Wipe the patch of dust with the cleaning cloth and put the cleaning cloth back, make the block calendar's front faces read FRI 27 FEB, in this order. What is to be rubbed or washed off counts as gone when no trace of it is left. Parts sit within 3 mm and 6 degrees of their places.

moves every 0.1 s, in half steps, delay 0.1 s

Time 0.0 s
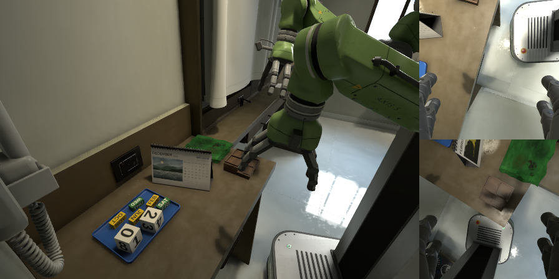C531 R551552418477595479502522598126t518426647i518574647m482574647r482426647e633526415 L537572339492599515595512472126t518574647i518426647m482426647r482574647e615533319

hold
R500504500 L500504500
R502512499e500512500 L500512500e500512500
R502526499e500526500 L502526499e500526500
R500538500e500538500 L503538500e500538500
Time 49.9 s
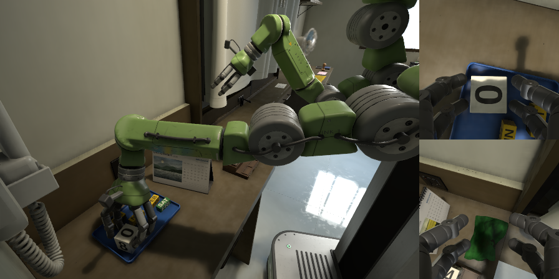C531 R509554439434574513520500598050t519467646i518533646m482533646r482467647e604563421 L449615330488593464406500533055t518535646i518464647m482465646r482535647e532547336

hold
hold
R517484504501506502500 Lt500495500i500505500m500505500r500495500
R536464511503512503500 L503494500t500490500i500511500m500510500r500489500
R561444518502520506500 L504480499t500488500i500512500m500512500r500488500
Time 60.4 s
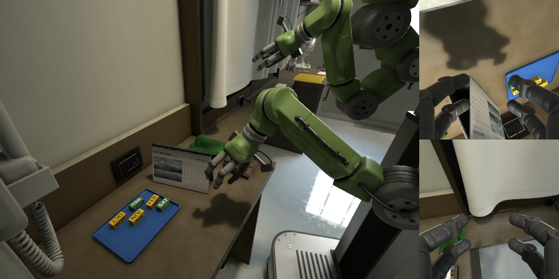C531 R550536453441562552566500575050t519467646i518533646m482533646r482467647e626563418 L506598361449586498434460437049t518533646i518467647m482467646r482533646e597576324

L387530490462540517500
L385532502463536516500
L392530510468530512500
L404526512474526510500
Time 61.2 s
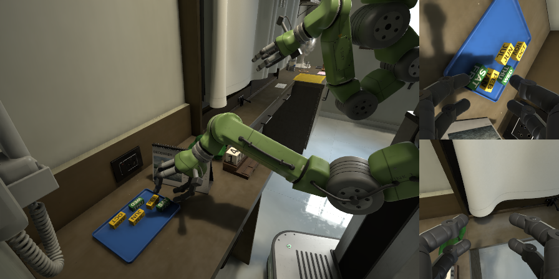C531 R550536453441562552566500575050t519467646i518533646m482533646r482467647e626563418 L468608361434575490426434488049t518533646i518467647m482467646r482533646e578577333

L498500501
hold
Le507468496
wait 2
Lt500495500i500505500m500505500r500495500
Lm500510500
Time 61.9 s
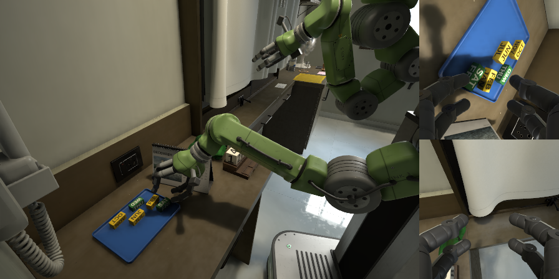C531 R550536453441562552566500575050t519467646i518533646m482533646r482467647e626563418 L467608361434574490427433489049t518533646i518467647m482467646r482532646e576577333

Lt500495500i500505500m500505500r500495500
Lt500495500i500505500m500505500r500495500
Lt500495500i500505500m500503500r500495500
Lt500499500i500502500r500498500
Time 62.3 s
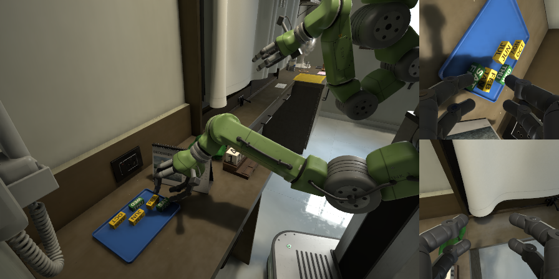C531 R550536453441562552566500575050t519467646i518533646m482533646r482467647e626563418 L468608361434574490427433489035t518525646i518474647m482475646r482526646e576577333

Lt500495499i500508498m500508498r500492498
Lt500499500i500501500m500501500r500499500
L502502499t500495499i500506499m500505499r500494499
L500512500t500501501i500498501m500497501r500502501
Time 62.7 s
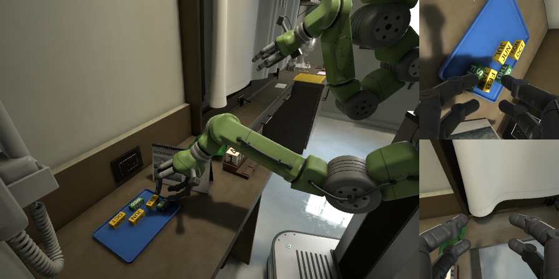C531 R550536453441562552566500575050t519467646i518533646m482533646r482467647e626563418 L467608361434574490427433489027t518522646i518479646m482479646r482521646e576577333

L498520501
L500526503
L500524497t500501500
L496518490
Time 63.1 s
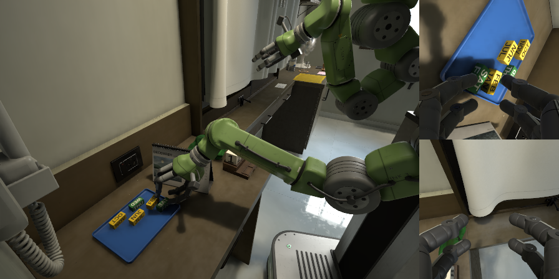C531 R550536453441562552566500575050t519467646i518533646m482533646r482467647e626563418 L467613362434574490427433489029t518522647i518478646m482477646r482522646e576577333

L491506484
L487500479
L487498476
L487498476
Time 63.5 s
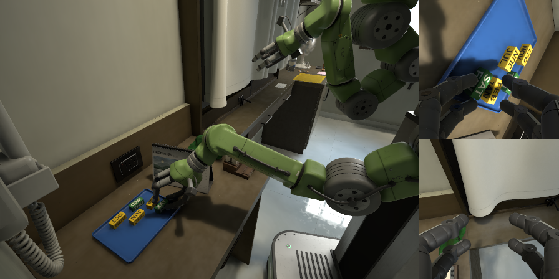C531 R550536453441562552566500575050t519467646i518533646m482533646r482467647e626563418 L465614358434574490427433489029t518523647i518477647m482477646r482523646e576578333

L487500476
L486498478
L489498481
L492498485
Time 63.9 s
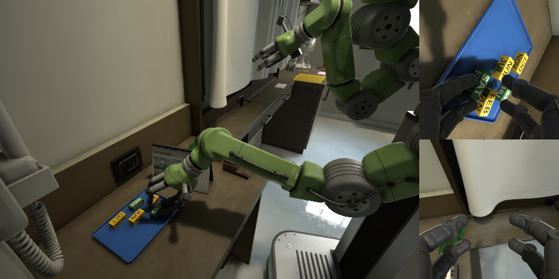C531 R550536453441562552566500575050t519467646i518533646m482533646r482467647e626563418 L462614354434574490427433489029t518523647i518477647m482477646r482523646e575577332

L496500490
hold
hold
hold
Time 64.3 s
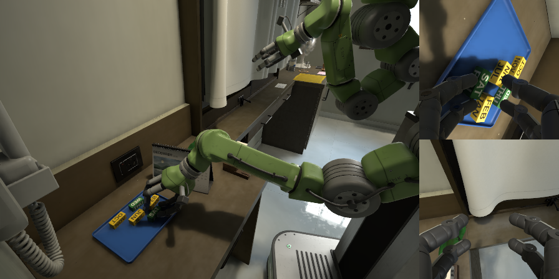C531 R550536453441562552566500575050t519467646i518533646m482533646r482467647e626563418 L461614352434574490427433489029t518523647i518477647m482477646r482523646e574577331

L504498505
L508496509
L507484508
L504472505502502499500
L499468508502510487500
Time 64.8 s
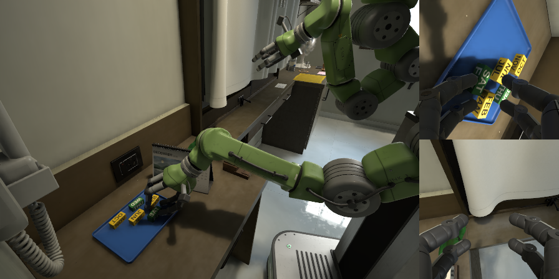C531 R550536453441562552566500575050t519467646i518533646m482533646r482467647e626563418 L462613353434574490427433489029t518523647i518477647m482477646r482523646e574577332

L495474515502518475500
L491484524501528462500
L489496530503534455500
L489502533505536451500
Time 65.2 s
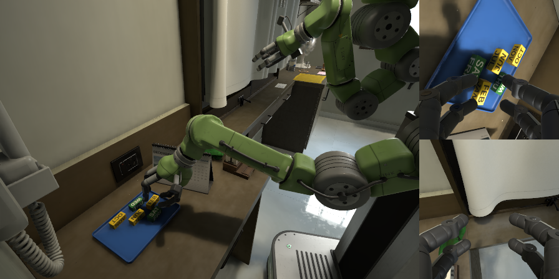C531 R550536453441562552566500575050t519467646i518533646m482533646r482467647e626563418 L461609357445584498416445497029t518523647i518477647m482477646r482523646e566572333

L491502535503536449500
L492502533503536449500
L491502532503536452500
L492500528503530458500
